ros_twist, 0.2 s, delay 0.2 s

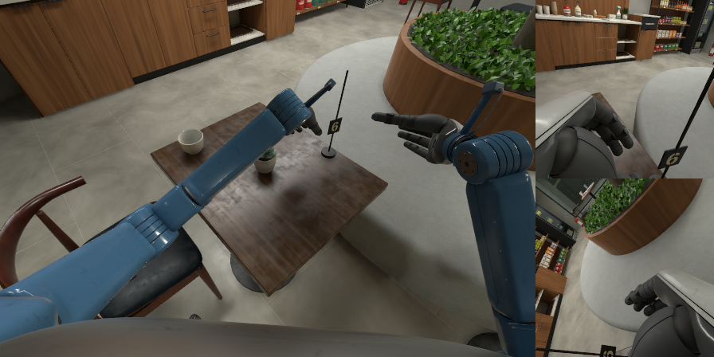R 741 -298 1019, 71 66 -26, 53 -73 -42, 136, tips 21 -15 175, 30 148 177, 6 149 178, -18 150 173, -40 147 146. L 843 -96 914, 32 -55 -77, -87 -50 0, 39, tips 21 -37 177, 30 -96 178, 6 -97 178, -18 -97 173, -39 -100 155. Camera 136 4 1428, 67 5 -74, 7 -100 0

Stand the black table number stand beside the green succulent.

right_twist: {linear: {x: 0.000, y: 0.000, z: 0.000}, angular: {x: 0.00, y: 0.00, z: 0.00}}
right_gripper: {position: 0.136}
right_thumb: {thumb_x: 0.000, thumb_y: 0.000, thumb_z: 0.000}
right_index: {index_x: 0.000, index_y: 0.000, index_z: 0.000}
right_middle: {middle_x: 0.000, middle_y: 0.000, middle_z: 0.000}
right_ring: {ring_x: 0.000, ring_y: 0.000, ring_z: 0.000}
right_little: {little_x: 0.000, little_y: 0.000, little_z: 0.000}
left_twist: {linear: {x: 0.070, y: -0.119, z: -0.045}, angular: {x: 0.01, y: -0.02, z: -0.02}}
left_gripper: {position: 0.038}
left_thumb: {thumb_x: 0.000, thumb_y: 0.000, thumb_z: 0.000}
left_index: {index_x: 0.000, index_y: 0.000, index_z: 0.000}
left_middle: {middle_x: 0.000, middle_y: 0.000, middle_z: 0.000}
left_ring: {ring_x: 0.000, ring_y: 0.000, ring_z: 0.000}
left_little: {little_x: 0.000, little_y: 0.000, little_z: 0.000}
